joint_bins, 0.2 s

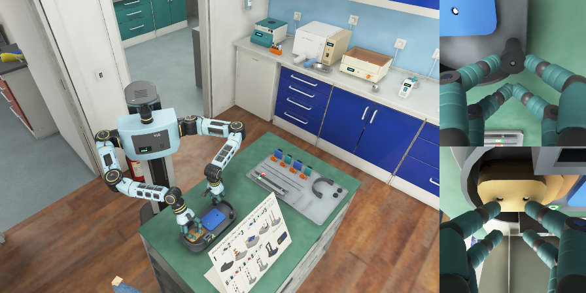R joints 81 -2 -83 59 -121 60 124, 625 121 79, 50 31 -81, -52 85 0, 24, tips 18 -20 131, 19 20 131, -19 20 131, -19 -20 131. L joints 102 60 -104 108 -87 91 -105, 446 282 80, -5 9 -99, -88 -48 0, 20, tips 19 18 130, 19 -18 130, -19 -5 130, -19 5 130. Torso joints 688. Base. Camera 1374 34 1314, -71 20 -67, 28 96 -1

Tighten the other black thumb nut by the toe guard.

128 128 128 128 128 128 128 67 128 128 128 128 128 128 128 128 128 128 128 128 134 128 121 128 129 125 115 13 128 128 128 128 128 128 128 128 128 128 128 128 128 128 128 128
